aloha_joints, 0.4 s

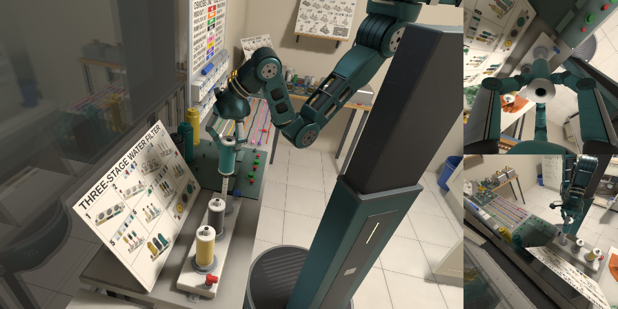R joints -97 31 119 -18 -112 -165, 54 433 282, -1 0 -100, -34 -94 0, 37, tips 0 -26 150, 23 13 151, -24 14 151. Torso joints 789. Base. Camera -564 664 697, 77 -30 -56, -31 -95 9
[-1.695, 0.545, 2.071, -0.309, -1.955, -2.877, 0.25, 0.000, -0.026, 0.150, 0.023, 0.013, 0.151, -0.024, 0.014, 0.151, 0.789, 0.000, 0.000, 0.000]

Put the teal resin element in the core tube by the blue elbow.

[-1.706, 0.527, 2.059, -0.295, -1.929, -2.869, 0.15, 0.000, 0.001, 0.136, -0.014, -0.004, 0.126, 0.016, -0.008, 0.122, 0.789, 0.000, 0.000, 0.000]
